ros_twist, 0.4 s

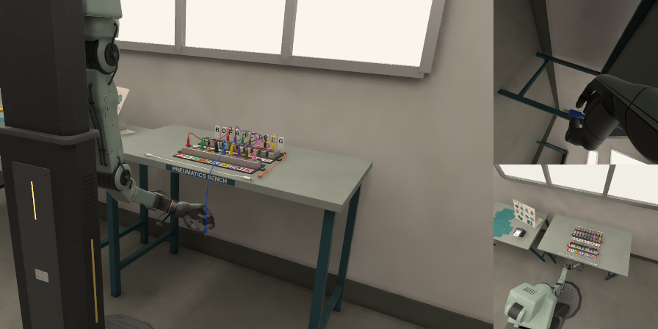R 459 -220 618, -34 -86 -38, 93 -38 4, 13, tips 22 34 129, 23 79 130, 8 52 90, -13 48 79. Base. Camera -903 -837 1400, 90 31 -31, 34 -94 7

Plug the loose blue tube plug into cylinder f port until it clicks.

twist: {linear: {x: 0.000, y: 0.000, z: 0.000}, angular: {x: 0.00, y: 0.00, z: 0.00}}
gripper: {position: 0.011}
thumb: {thumb_x: 0.000, thumb_y: 0.004, thumb_z: 0.000}
index: {index_x: 0.000, index_y: -0.005, index_z: 0.000}
middle: {middle_x: 0.000, middle_y: 0.000, middle_z: 0.000}
ring: {ring_x: 0.000, ring_y: 0.000, ring_z: 0.000}
cmd_vel: {linear: {x: 0.000, y: 0.000}, angular: {z: 0.000}}
